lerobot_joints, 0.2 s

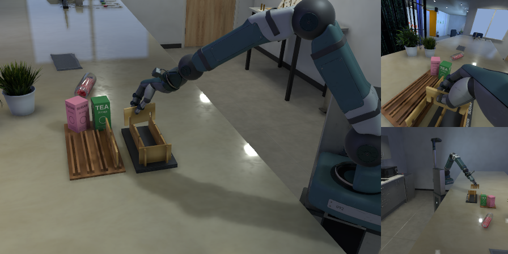R joints 92 29 98 5 47, 70 -670 1179, 43 -35 -83, -62 -79 1, 2, tips 14 39 124, 24 55 125, 6 56 125. Torso joints 763. Base. Camera 989 -90 1712, -81 -34 -48, -42 91 5
{"j1.pos": 92.1, "j2.pos": 28.7, "j3.pos": 98.1, "j4.pos": 4.5, "j5.pos": 47.2, "grip.pos": 2, "thumb_x.pos": 14.2, "thumb_y.pos": 38.5, "thumb_z.pos": 124.3, "index_x.pos": 24.1, "index_y.pos": 54.7, "index_z.pos": 125.1, "middle_x.pos": 6.2, "middle_y.pos": 55.6, "middle_z.pos": 124.7, "t1.pos": 762.8, "forward.pos": 0.0, "left.pos": 0.0, "turn_left.pos": 0.0}

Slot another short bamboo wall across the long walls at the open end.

{"j1.pos": 96.5, "j2.pos": 31.9, "j3.pos": 92.1, "j4.pos": 7.3, "j5.pos": 47.0, "grip.pos": 0, "thumb_x.pos": 14.8, "thumb_y.pos": 47.6, "thumb_z.pos": 121.3, "index_x.pos": 23.1, "index_y.pos": 50.4, "index_z.pos": 123.5, "middle_x.pos": 5.6, "middle_y.pos": 50.5, "middle_z.pos": 122.2, "t1.pos": 762.8, "forward.pos": 0.0, "left.pos": 0.0, "turn_left.pos": 0.0}
